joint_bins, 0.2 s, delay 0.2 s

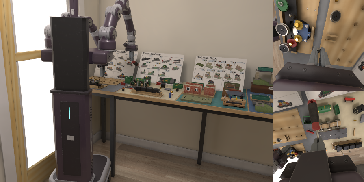R joints 17 30 21 95 -1 30 1, 463 -316 227, 6 -3 -100, -29 -96 1, 5. L joints -33 54 31 64 0 31 -74, 451 -62 83, 0 0 -100, 96 -29 0, 11. Torso joints 829. Base. Camera -1618 -545 507, 96 8 -26, 9 -100 3

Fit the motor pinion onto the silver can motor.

128 128 128 128 128 128 128 0 132 122 134 137 128 119 125 0 128 128 128 128
